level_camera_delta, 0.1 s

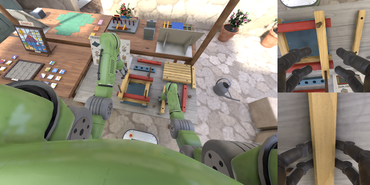R 232 888 344, 0 100 0, 98 0 -22, 27, tips 19 -21 145, 18 22 146, -18 22 146, -18 -21 146. L -136 572 420, -1 100 0, -95 -1 32, 41, tips 19 28 146, 18 -29 147, -18 -29 146, -18 29 146. Base. Camera 913, 0 90 44, 100 0 0

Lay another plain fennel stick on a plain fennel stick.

R499467501500500500485t500530485i500456474m500457475r500543474 L500500500i500500500r500500500 B500500500
